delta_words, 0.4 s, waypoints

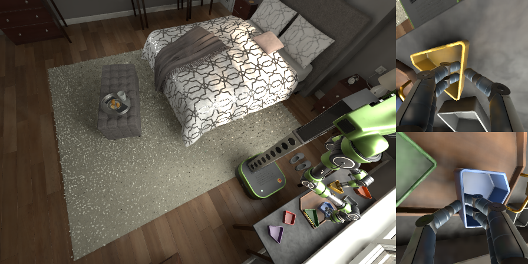R 1159 1366 60, 24 94 23, 64 -33 70, 0, tips 0 -8 144, 12 7 146, -12 7 146. L 1405 1395 280, -26 97 -1, 96 26 3, 5, tips 0 12 145, 12 -10 147, -12 -10 147. Base. Camera 2152, 8 87 48, 100 -9 0

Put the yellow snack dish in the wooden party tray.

R down 22 tipaway 0 open 1t500523487i500477487m500477487 L right 0 tipaway 0 close 5t500482492i500516493m500515493 B500500500
